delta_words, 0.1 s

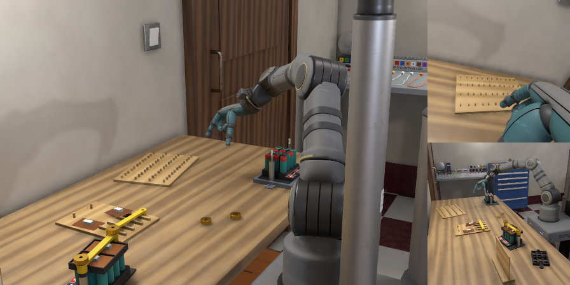R 1 428 1389, -41 87 -26, -58 -3 82, 56, tips 13 -7 104, 13 86 105, 5 37 62. Base. Camera 573, -1 30 95, 100 3 0

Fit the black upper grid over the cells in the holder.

R left 38 up 14 near 51 tipaway 2 ccw 15 tipright 2t500500500i500500500m500500499 B500500500
